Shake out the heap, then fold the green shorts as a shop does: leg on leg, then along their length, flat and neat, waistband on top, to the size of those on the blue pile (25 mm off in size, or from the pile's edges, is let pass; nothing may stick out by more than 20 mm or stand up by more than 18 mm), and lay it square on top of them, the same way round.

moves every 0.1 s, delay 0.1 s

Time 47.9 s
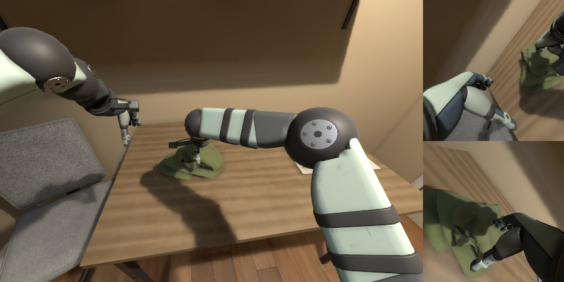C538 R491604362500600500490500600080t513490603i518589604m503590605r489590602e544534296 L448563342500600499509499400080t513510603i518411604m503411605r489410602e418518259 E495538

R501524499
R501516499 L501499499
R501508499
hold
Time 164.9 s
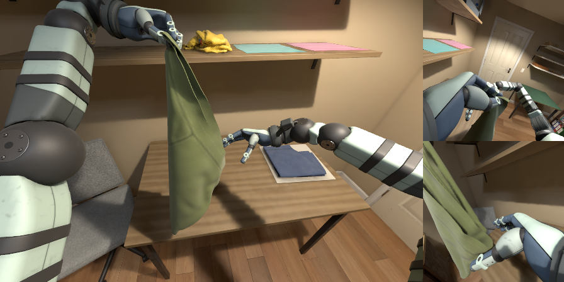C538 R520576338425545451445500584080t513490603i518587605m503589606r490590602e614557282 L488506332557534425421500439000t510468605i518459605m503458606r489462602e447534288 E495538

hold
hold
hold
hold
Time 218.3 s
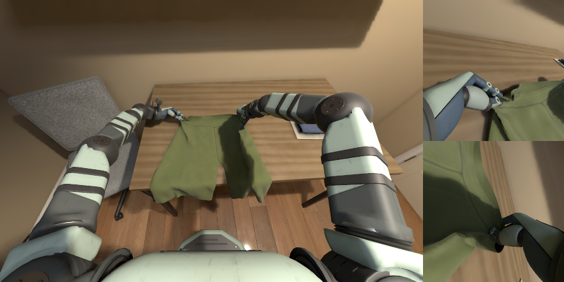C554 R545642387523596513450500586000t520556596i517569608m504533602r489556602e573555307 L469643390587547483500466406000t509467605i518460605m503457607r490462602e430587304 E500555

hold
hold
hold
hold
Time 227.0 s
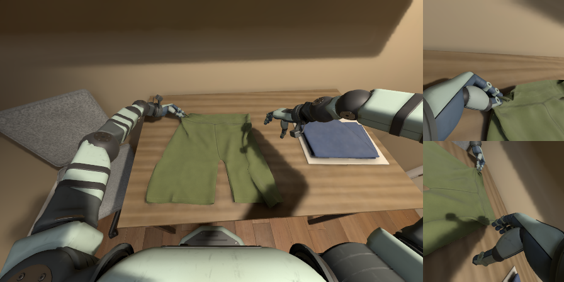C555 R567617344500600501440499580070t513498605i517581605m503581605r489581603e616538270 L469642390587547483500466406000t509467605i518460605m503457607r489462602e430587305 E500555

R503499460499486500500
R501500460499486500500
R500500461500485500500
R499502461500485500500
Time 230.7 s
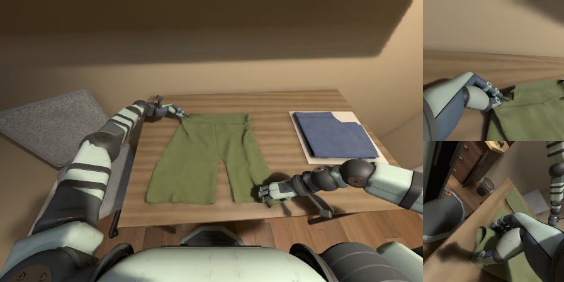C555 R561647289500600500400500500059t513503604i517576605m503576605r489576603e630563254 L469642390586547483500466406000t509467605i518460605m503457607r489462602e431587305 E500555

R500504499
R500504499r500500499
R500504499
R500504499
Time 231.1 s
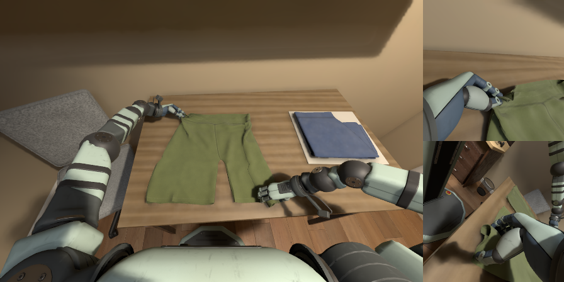C555 R561649289500600500400500500059t513504604i517576605m503576605r489576602e630563255 L469642390586547483500466406000t509467605i518460605m503457607r489462602e431587305 E500555

R500499499
Rt500499501
Rm500500501
Rr500500501
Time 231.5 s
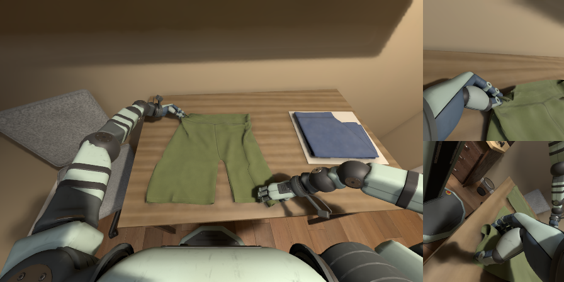C555 R561649289500600500400500500060t513503604i517576605m503576605r489576602e630563255 L469642390587547483500466406000t509467605i518460605m503457607r489462602e431587305 E500555

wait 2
Rt500498500
R500499499t500502500i500497500m500496500r500497500
R500498499i500496500m500495500r500496500
R499497499i500496500r500496500
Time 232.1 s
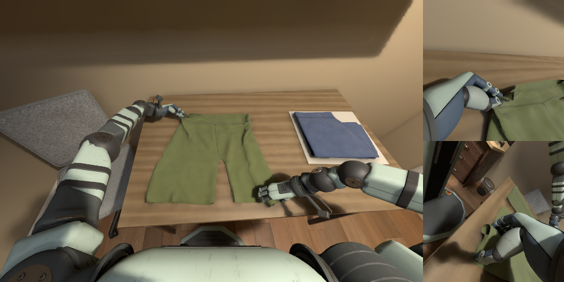C555 R561648289500600500400500500057t513503605i517573605m503573606r489574602e630563255 L469642390586547483500466406000t509467605i518460605m503457607r489462602e431587305 E500555

R499496498t500503500i500496500m500495500r500496500
Ri500495500m500495500r500495500
Rt500503500i500495500m500495500
Rt500503500i500495500m500494500r500495500
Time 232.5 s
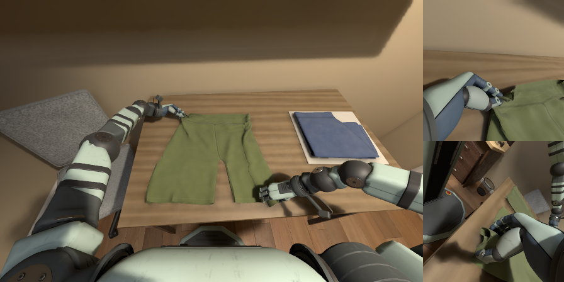C555 R561648289500600500400500500048t513506605i517568605m503567606r489569602e630563254 L469642390586547483500466406000t509467605i518460605m503457607r489462602e431587305 E500555

Ri500495500m500494500r500495500
Rt500503500i500495500m500494500r500495500
Rt500503500i500495500m500494500r500494500
Rt500503500i500495500m500494500r500494500
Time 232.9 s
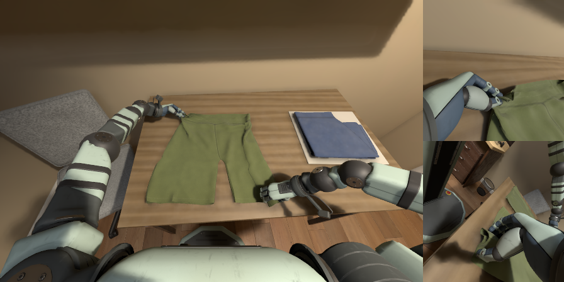C555 R561648289500600500400500500039t513509605i517562605m503559606r489563603e630563254 L469642390586547483500466406000t509467605i518460605m503457607r489462602e431587305 E500555

Rt500504500i501495500m500494500r500494500
Rt500505500i501494500m500494500r500494500
Rt500506500i500494500m500494500r500494500
Rt500506500i500494500m500494500r500494500
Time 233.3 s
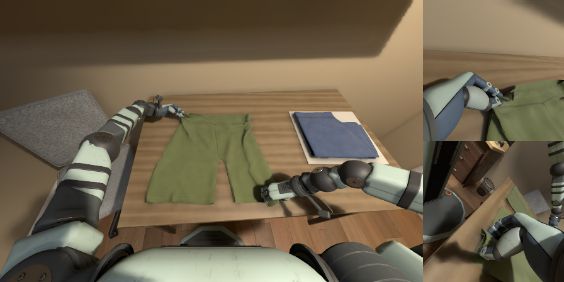C555 R561648289500600500400500500027t513514605i518555606m503552606r489556603e630563254 L469642390586547483500466406000t509467605i518460605m503457607r489462602e431587305 E500555

Rt500507500i500494500m500494500r500494500
Rt500507500i500494500m500494500r500494499
Rt500507499i500494499m500493499r500494499
Rt500507499i500494499m500493499r500494500
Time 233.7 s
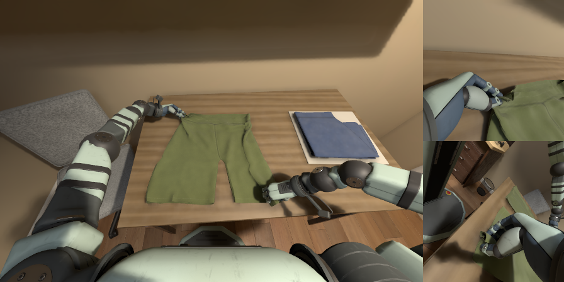C555 R561648289500600500400500500012t513521605i518547605m503545606r489549602e630563254 L469642390586547483500466406000t509467605i518460605m503457607r489462602e431587305 E500555

Rt500507500i500495500m500494499r500495500
Ri500496500m500495499r500495500
Rt500506500i500495500r500494500
Rt500508499i500495498r500495500
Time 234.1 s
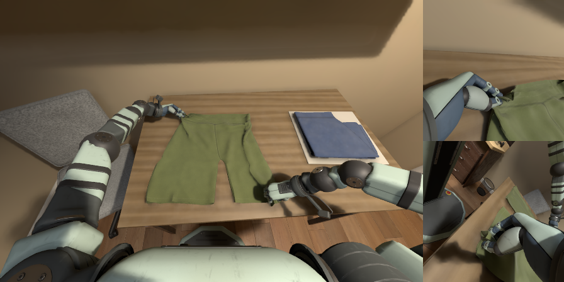C555 R561648289500600500400500500003t513526605i518543606m503540606r489542602e630563254 L469642390587547483500466406000t509467605i518460605m503457607r489462602e431587305 E500555

Rt500509499r500496500
Rt501508498i499496499
Rt502520493i498491496m501494497
Rt504530487i497484492m502490495
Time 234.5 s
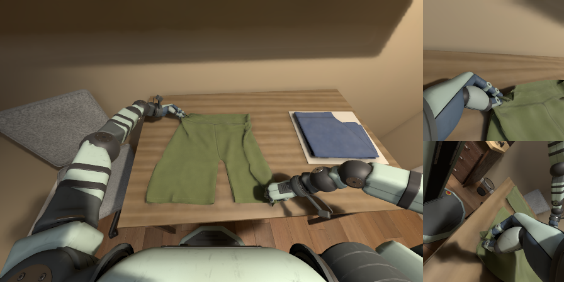C555 R561648289500600500400500500000t512528605i517541605m503540606r489539603e630563254 L469642390586547483500466406000t509467605i518460605m503457607r489462602e431587305 E500555

Rt505535482i498480489m502488493
hold
hold
hold
R500494500
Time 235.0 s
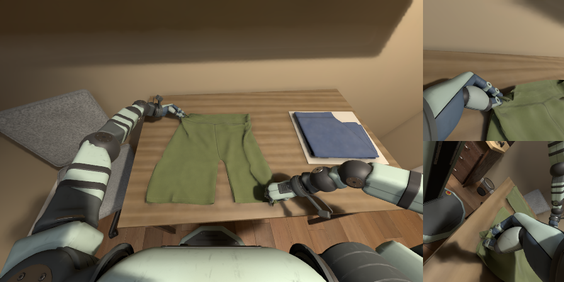C555 R561648289500600500400500500000t512529605i518541605m503540606r489538602e630563254 L469642390586547483500466406000t509467605i518460605m503457607r489462602e431587305 E500555

R501488500500500501500
R502482500500499503500
R504478501500500503500
R506478501500500503500
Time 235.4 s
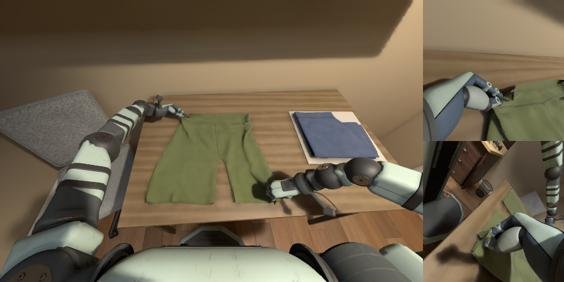C555 R562640290497600500400497500000t512529605i518541605m503540606r489538602e632566248 L469642390587547483500466406000t509467605i518460605m503457607r489462602e431587305 E500555

R507479501500500503500
R509481502500500503500
R510483502500500503500
R512485502500500504500
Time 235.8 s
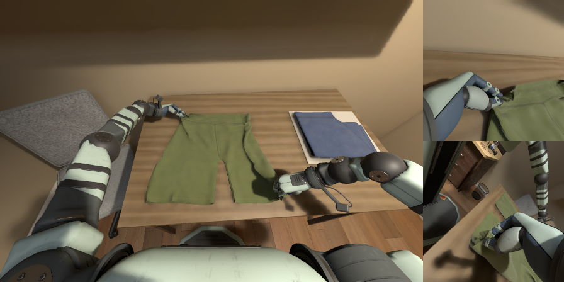C555 R566632291492600500400492500000t512529605i518541605m503540606r489538602e632575241 L469642390587547483500466406000t509467605i518460605m503457607r489462602e431587305 E500555

R514487502500500506500
R518488502500500508500e500508491
R521489502500500509500e500505492
R520493501500500509500e500504494
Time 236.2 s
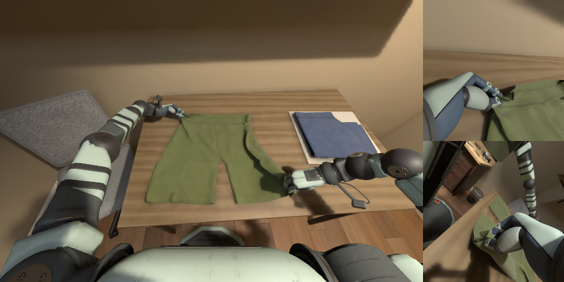C555 R573627292480598500402480500000t512529605i518541605m503540606r489538602e632580237 L469642390587547483500466406000t509467605i518460605m503457607r489462602e431587305 E500555

R518497500500500509500m502488493e500500495
R516504499500500508500e500499497
R514510498500500508500e500500499
R511516497500500507500e500499500
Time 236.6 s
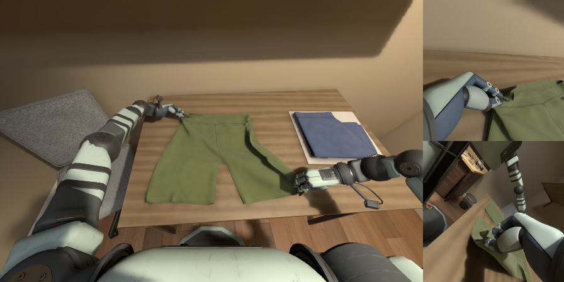C555 R580629293467594500406467500000t512529605i518541605m503541606r489538603e632582234 L469643390586547483500466406000t509467605i518460605m503457607r490462602e431587305 E500555

R510520497500500507500e501497503
R507519496500500506500
R505515496500500504500
R502508497
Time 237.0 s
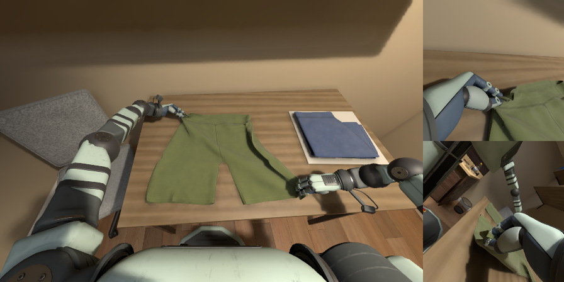C555 R583636292458591500409458499000t513529605i518541605m503541606r489538603e632580235 L469642390586547483500466406000t509467605i518460605m503457607r490462602e430587305 E500555

hold
hold
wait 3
R499498499
hold
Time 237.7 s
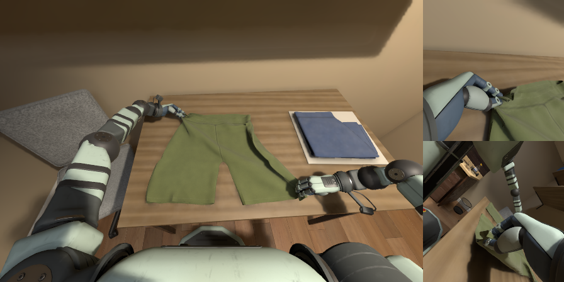C555 R583637292458591500409458500000t513529605i518541605m503541606r489538603e632580235 L469642390586547483500466406000t509467605i518460605m503457607r490462602e430587305 E500555

hold
hold
R499500499
R500502499500500501500
R501505500
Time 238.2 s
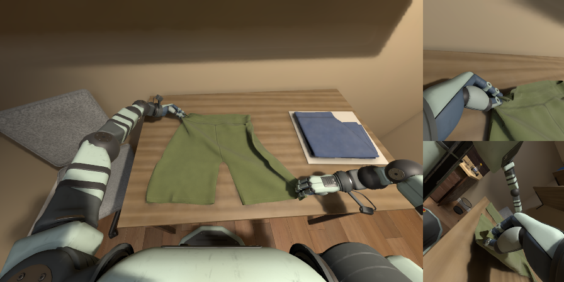C555 R583637292458591500409458500000t513529605i518541605m503541606r489538603e632580236 L469642390586547483500466406000t509467605i518460605m503457607r490462602e430587305 E500555

R502509501500500502500
R503512502
R504514503500501502500
R504513502500501502500
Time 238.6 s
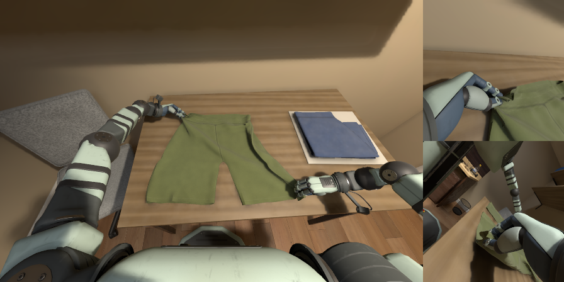C555 R584642293455589500411455500000t513529605i518541605m503541606r489538603e632576240 L469642390586547483500466406000t509467605i518460605m503457607r490462602e430587305 E500555

R503510501501500502500
R502507500 L499498498
hold
hold
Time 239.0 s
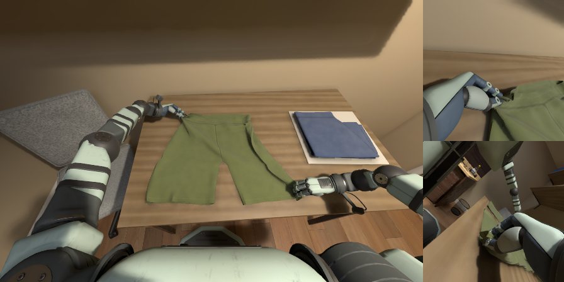C555 R586647294453588500412453499000t513529605i518541605m503541606r489538603e632573244 L469642390586547483500466406000t509467605i518460605m503457607r490462602e430587305 E500555

hold
Rt504529486i498484492m501491495r500502500
R500498499t502512495i500501499m500505499r499512502
R501497499t500490500i500520501m500519500r499526502
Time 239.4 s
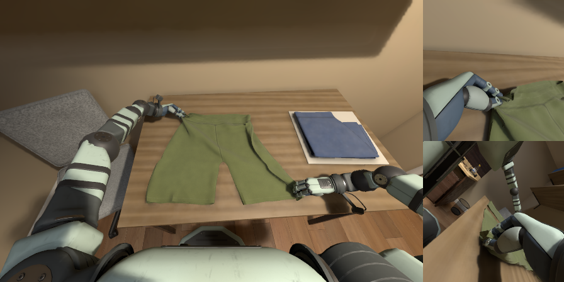C555 R586646294453588500412453499000t513530605i518542605m503542606r489542603e632573244 L469642390586547483500466406000t509467605i518460605m503457607r490462602e430587305 E500555

Rt500481500i500524501m500523499r500525500
R500497499500500501500t500477500i499521499m501518499r501518499
R500496498t500487500i500512499m501511499r501508498
R500497498t500496500
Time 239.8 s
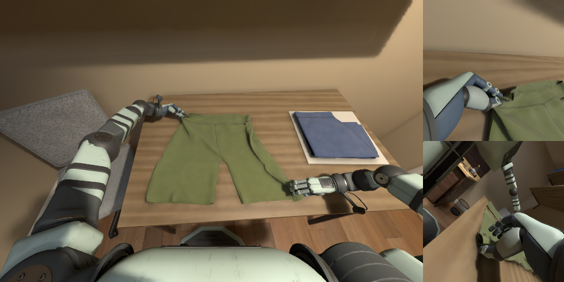C555 R586646294452588500412452500042t513511604i518566605m504565605r489567603e632573243 L469642390586547483500466406000t509467605i518460605m503457607r490462602e430587305 E500555

R500497499i500501500
R501497499
R501497499
R500497498
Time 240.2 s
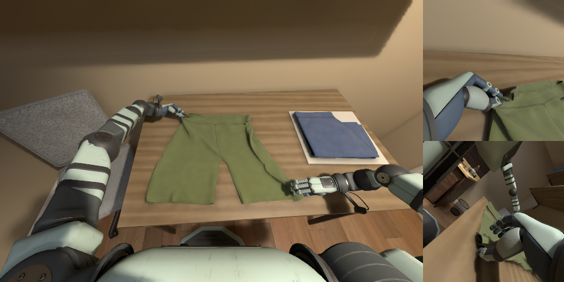C555 R587645294452588500412452500044t513511605i518567605m504568605r489568602e632573243 L469642390586547483500466406000t509467605i518460605m503457607r490462602e430587305 E500555

R500497498
R500497499
R501497499
hold
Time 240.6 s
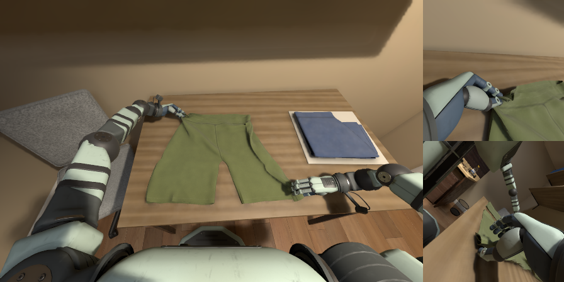C555 R587644294452588500412452500044t513511605i518567605m504568605r489568602e632574243 L469642390586547483500466406000t509467605i518460605m503457607r490462602e430587305 E500555

hold
hold
R500494500500501497500
R501488502500502495500
R502482504500503493500
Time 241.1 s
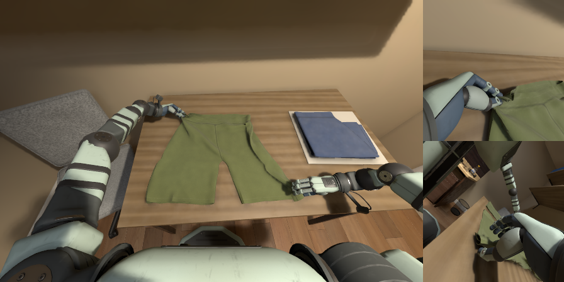C555 R588643295455589500411455501044t513511605i518567605m504568605r489568602e632576241 L469642390586547483500466406000t509467605i518460605m503457607r490462602e430587305 E500555

R503478505499503491500
R504477505499503490500
R503477505499503490500
R503482504500503492500
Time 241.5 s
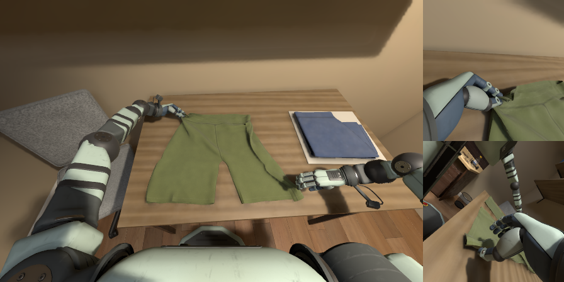C555 R590634297467595502406467506044t513511605i518567605m504568605r489568602e632579237 L469642390586547483500466406000t509467605i518460605m503457607r490462602e430587305 E500555

R502487503500503494500
R501493501
R500497500500500499500
hold
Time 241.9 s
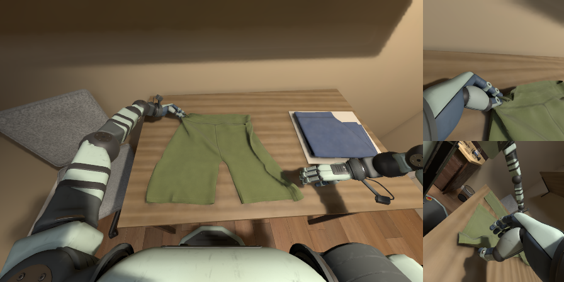C555 R592629299474597502404474509044t513511605i518567605m504568605r489568602e632579237 L469642390586547483500466406000t509467605i518460605m503457607r490462602e430587305 E500555

hold
R493498503500503499500t500499500i500502500m500502500r500501500
R485497507499507498500t500495500i500505500m500505500r500505500
R478497512499510497500t500492500i500508500m500508500r500508500
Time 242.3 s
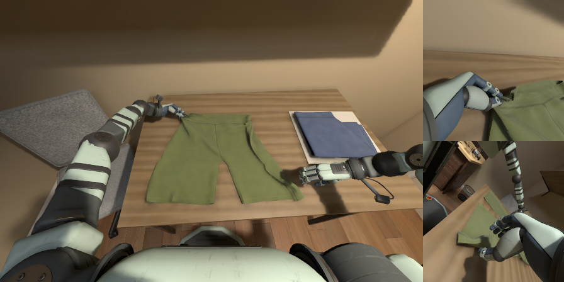C555 R590629300476597503404475512045t513510605i518568605m504569605r489569602e632580237 L469642390586547483500466406000t509467605i518460605m503457607r490462602e430587305 E500555

R474497515499513496500t500489500i500510500m500510500r500510500
R472497516498514495500t500489500i500511500m500511500r500511500
R472498516498515496500t500489499i500510500m500511500r501510500
R473498516499515496500t500490499i500510499m500510500r501508500
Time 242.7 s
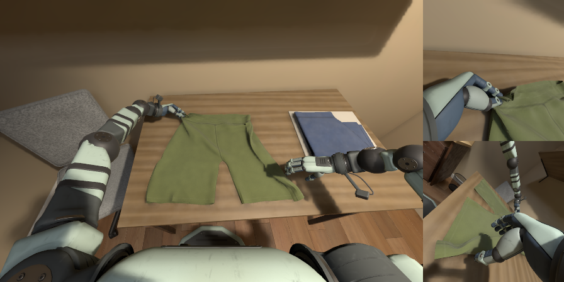C555 R579628307483598504406483531071t512498605i518581605m504581605r489582603e632578239 L469642390586547483500466406000t509467605i518460605m503457607r490462602e430587305 E500555

R474498516499515495500r500507499
R475498516499515495500
R476499515499514496500
R476500515499515497500r500501500
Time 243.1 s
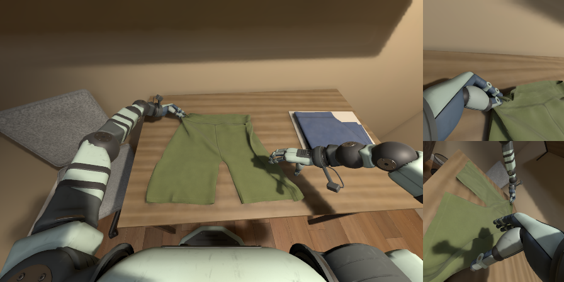C555 R568628315491599505415490551080t513490603i518589604m504589605r489590602e632565248 L469642390586547483500466406000t509467605i518460605m503457607r490462602e430587305 E500555

R476501514499515497500
R475502515499515498500
R474504516499515499500
R475507515499515499500
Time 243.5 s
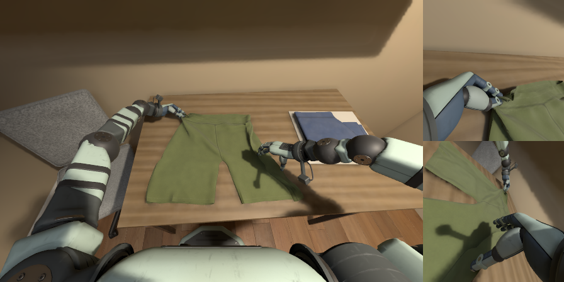C555 R557629322496600503429494570080t513490603i518588604m504589605r489590602e625551264 L469642390586547483500466406000t509467605i518460605m503457607r490462602e430586305 E500555

R476508514499515499500
R478509513498515499500
R481510512498515498500e471493537
R485512511499515498500e472497533
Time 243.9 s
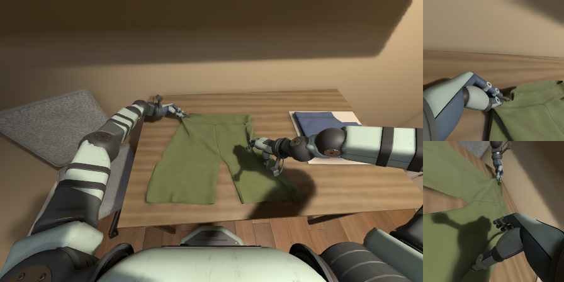C555 R547633328498600501446498584080t513490603i518588604m504589605r489590602e612545281 L469642390586547483500466406000t509467605i518460605m503457607r490462602e430586305 E500555

R490514509499514499500
R495519506499510499500
R500523504
R503523502501501500500
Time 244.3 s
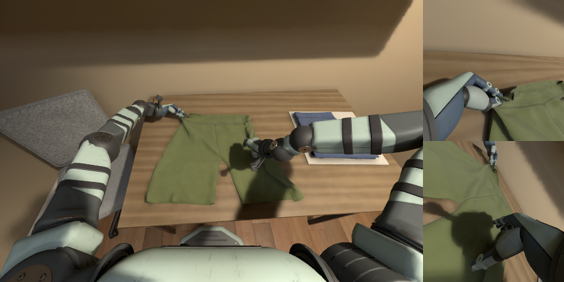C555 R544641332500600499462501592080t513490603i518588604m504589605r489590602e604548291 L470642390587547483500466406000t509467605i518460605m503457607r490462602e431587305 E500555

R503519501
R502510500
R500502499500500500500
hold
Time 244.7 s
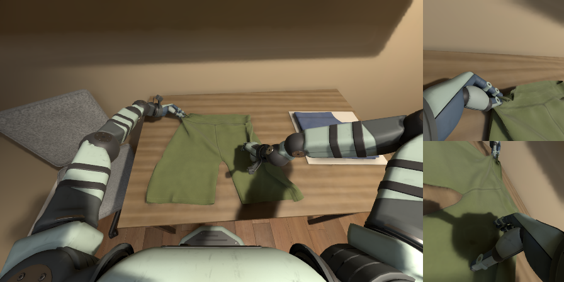C555 R544648332500600500462500593080t513490603i518588604m504589605r489590602e604552292 L469642390587547483500466406000t509467605i518460605m503457607r490462602e430587305 E500555

hold
hold
R503500500
R507500502
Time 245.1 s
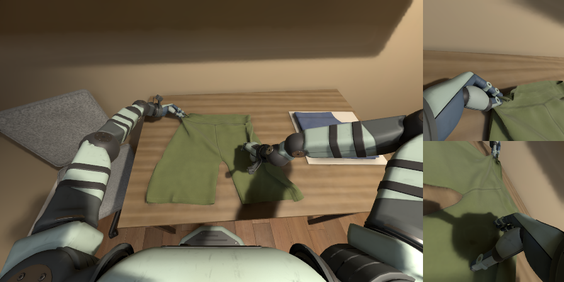C555 R545648333500600500462500593080t513490603i518588604m504589605r489590602e604552292 L469642390587547483500466406000t509467605i518460605m503457607r490462602e431587305 E500555

R511499503
R514499504
R515499505
R515499505
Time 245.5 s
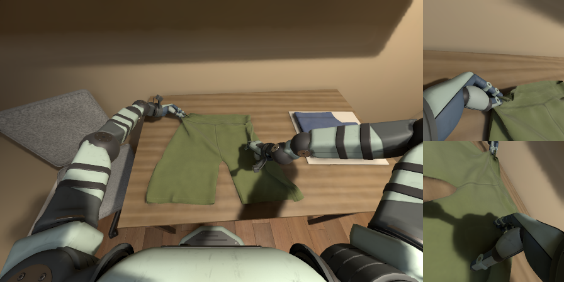C555 R551648335500600500462500593080t513490603i518588604m504589605r489590602e608552288 L469642390587547483500466406000t509467605i518460605m503457607r490462602e431587305 E500555

R515499506
R515499505
R515500505
R515500505
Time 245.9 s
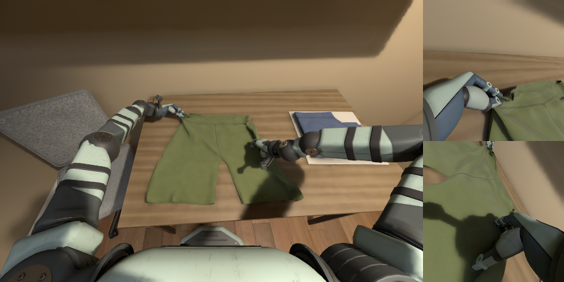C555 R557648338500600500462500593080t513490603i518588604m504589605r489590602e612553285 L469642390587547483500466406000t509467605i518460605m503457607r490462602e431587305 E500555

R515499505
R515499505
R514499505e506504494
R515499505
